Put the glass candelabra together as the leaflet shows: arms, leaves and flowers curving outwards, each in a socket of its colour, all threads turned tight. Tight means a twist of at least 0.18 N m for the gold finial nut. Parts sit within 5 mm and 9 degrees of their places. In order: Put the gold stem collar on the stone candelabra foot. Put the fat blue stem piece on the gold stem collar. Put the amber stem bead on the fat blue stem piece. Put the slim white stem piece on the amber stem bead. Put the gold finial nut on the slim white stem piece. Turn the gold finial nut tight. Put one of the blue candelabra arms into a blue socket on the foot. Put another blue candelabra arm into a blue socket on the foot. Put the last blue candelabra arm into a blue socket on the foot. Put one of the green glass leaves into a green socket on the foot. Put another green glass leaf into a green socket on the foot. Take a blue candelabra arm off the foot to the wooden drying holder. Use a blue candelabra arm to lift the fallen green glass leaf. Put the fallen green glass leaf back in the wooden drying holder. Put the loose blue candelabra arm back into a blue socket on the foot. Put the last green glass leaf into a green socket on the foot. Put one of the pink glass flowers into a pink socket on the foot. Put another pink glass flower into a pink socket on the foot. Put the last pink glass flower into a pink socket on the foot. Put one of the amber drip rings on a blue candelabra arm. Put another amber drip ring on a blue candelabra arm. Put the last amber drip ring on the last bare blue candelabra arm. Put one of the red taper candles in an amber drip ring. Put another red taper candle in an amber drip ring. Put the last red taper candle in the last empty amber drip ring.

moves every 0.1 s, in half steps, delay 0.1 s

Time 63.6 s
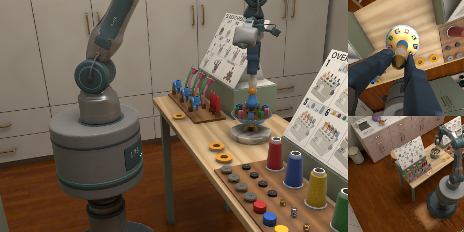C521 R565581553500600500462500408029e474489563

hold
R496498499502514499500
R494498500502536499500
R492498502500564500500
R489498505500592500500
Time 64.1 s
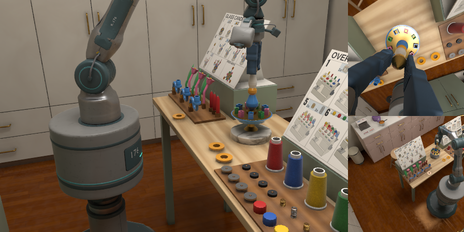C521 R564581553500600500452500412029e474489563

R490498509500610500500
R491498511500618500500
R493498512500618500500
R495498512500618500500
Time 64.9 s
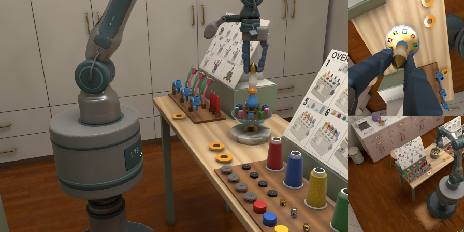C521 R563581558500600500416500554029e472488565

R510498505500616500500
R509498504499616498500
R513498501498618499500
R512498499498618499500
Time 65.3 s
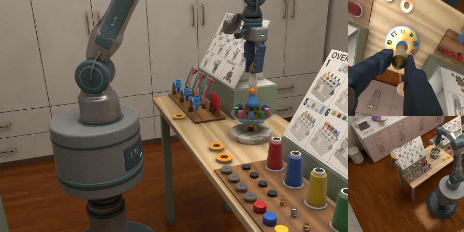C521 R565581560500600500482500598029e475490566

R512498497498618499500
R510498493498616499500
R510498491498616499500
R507498488498616499500
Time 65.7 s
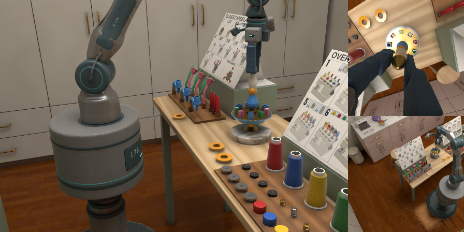C521 R568581559499600500552500586029e477491565

R506498486496616501500
R502498485496616501500
R499498484496616501500
R498498484498616501500
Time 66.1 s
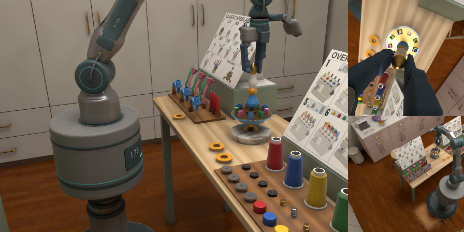C521 R570581557499600501599501511029e478492564

R494498485498616501500
R492496486498616501500
R490496486496616501500
R487496489496616501500
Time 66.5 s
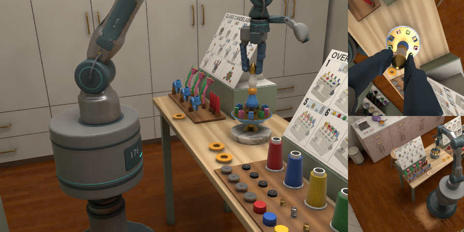C521 R569581554500600501575501434029e477491563

R487496491498604501500
R488496495498584501500
R491496496498554501500
hold
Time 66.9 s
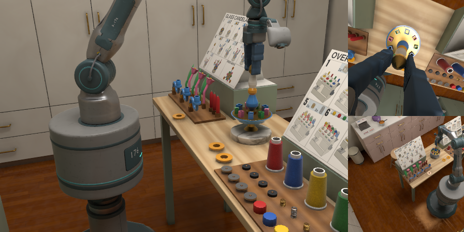C521 R567581553500600501518501402029e475490563

hold
R498496499498500501500
hold
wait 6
R498496499500500500512
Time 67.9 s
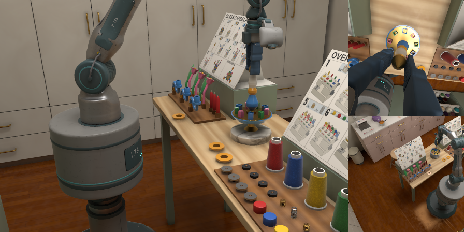C521 R567581553500600501512501401028e476490563

hold
hold
hold
R499498498500490500500
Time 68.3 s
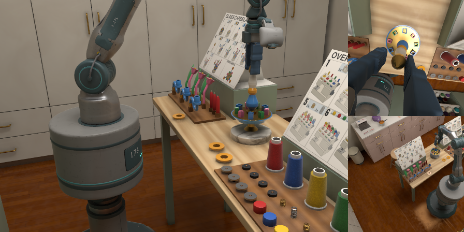C521 R567581553500600501512501401041e476490563

R503498495500474500500
R507498496500444500500
R511498501500410500500
R513496509500388500500
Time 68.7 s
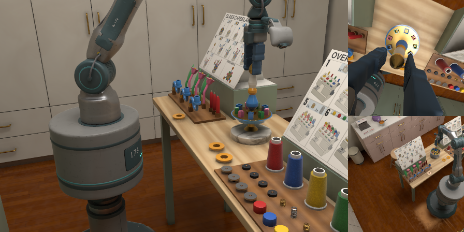C521 R568581552499600500548501412041e477492563

R510498514502380499500
R509498516502378499500
R505498517502376499500
R499496519502376499500
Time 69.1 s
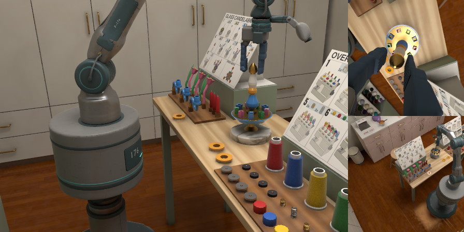C521 R570581555499600500595501468041e479493564

R495496518502378499500
R490496517504378499500
R488498516504378499500
R485498515502378499500
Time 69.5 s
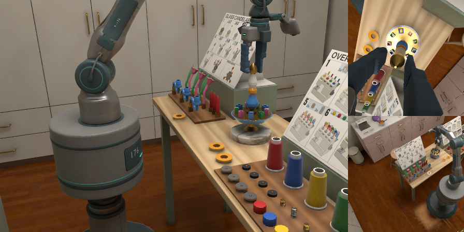C521 R570581559500600500580500561041e478492565

R482498511502378499500
R479498508502378499500
R478496502502378501500
R477496498501378502500
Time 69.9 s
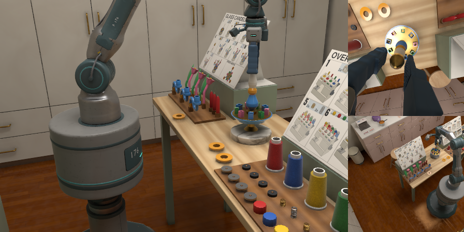C521 R566581561500600500506500600041e474490566

R479498493501378502500
R480498489502378499500
R482496487502378499500
R483498484502378499500
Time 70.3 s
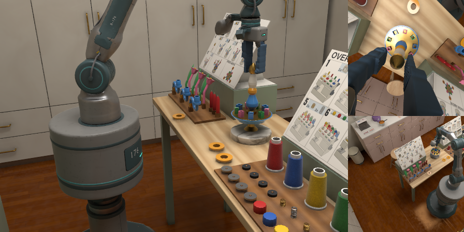C521 R562581559501600500428500569041e471488566

R489498482501378502500
R494498481501378502500
R498496480500378500500
R501496481499378498500
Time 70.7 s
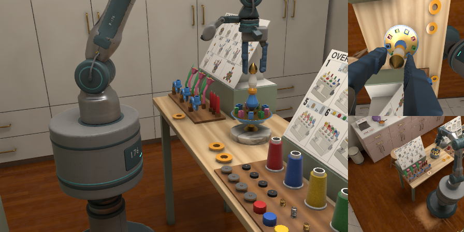C521 R561581556500600501400500490041e471488564

R503496482499378498500
R508498485500384500500
R512498490500394500500
R511500495500418500500
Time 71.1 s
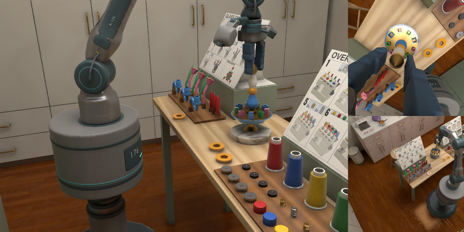C521 R563580553500600501432501426041e472488563

R506498500500446500500
R502496501500472500460
hold
R498498499
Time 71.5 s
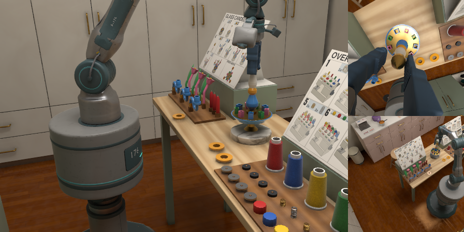C521 R565580553499600501462500408041e474490563

hold
hold
hold
hold
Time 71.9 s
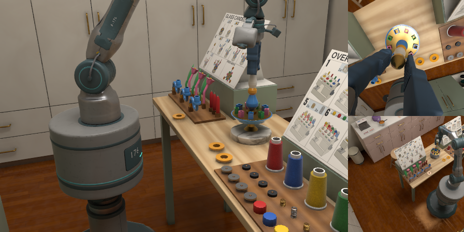C521 R565581553499600501461500408028e474490563

hold
R496496499499512498500
R494496500499534498500
R490496503500564500500
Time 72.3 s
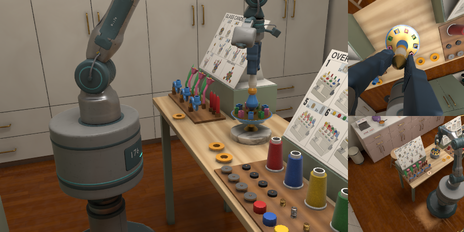C521 R564581553500600500452500412028e474489563

R489496505500592500500
R488496508500610500500
R490496509500616500500
R493496510500616500500
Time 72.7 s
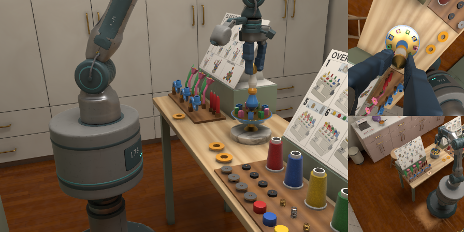C521 R563581555500600500406500465028e472488564

R495496512500616500500
R498496513500616500500
R501496512500616500500
R503496512500618500500
